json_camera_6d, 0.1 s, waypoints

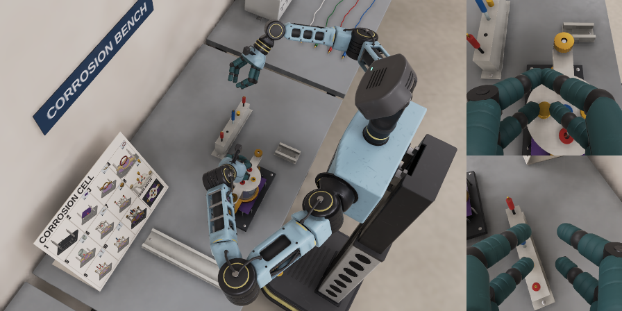R 15 -263 1605, -58 77 28, -68 -64 35, 22, tips 19 -19 131, 19 19 131, -19 19 131, -19 -19 131. L 24 27 1469, 31 -19 93, 89 40 -21, 0, tips 19 2 130, 19 -7 131, -19 -11 130, -19 12 130. Base. Camera 2329, 3 -50 -87
{"right": {"position": [0.015, -0.263, 1.605], "rotation": [-0.449, -0.008, -0.893, -0.683, -0.641, 0.350], "gripper": 0.022, "thumb": [0.019, -0.019, 0.131], "index": [0.019, 0.019, 0.131], "middle": [-0.019, 0.019, 0.131], "ring": [-0.019, -0.019, 0.131]}, "left": {"position": [0.024, 0.027, 1.469], "rotation": [0.338, -0.895, -0.291, 0.890, 0.405, -0.211], "gripper": 0.000, "thumb": [0.019, 0.002, 0.130], "index": [0.019, -0.007, 0.131], "middle": [-0.019, -0.011, 0.130], "ring": [-0.019, 0.012, 0.130]}, "base": [0.000, 0.000, 0.000]}

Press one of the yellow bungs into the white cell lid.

{"right": {"position": [0.016, -0.264, 1.606], "rotation": [-0.451, -0.008, -0.892, -0.683, -0.641, 0.351], "gripper": 0.022, "thumb": [0.019, -0.020, 0.131], "index": [0.019, 0.019, 0.131], "middle": [-0.019, 0.018, 0.130], "ring": [-0.019, -0.018, 0.131]}, "left": {"position": [0.023, 0.030, 1.475], "rotation": [0.333, -0.897, -0.290, 0.895, 0.398, -0.202], "gripper": 0.000, "thumb": [0.019, -0.021, 0.114], "index": [0.019, 0.028, 0.103], "middle": [-0.019, 0.023, 0.106], "ring": [-0.019, -0.023, 0.106]}, "base": [0.001, -0.001, 0.000]}
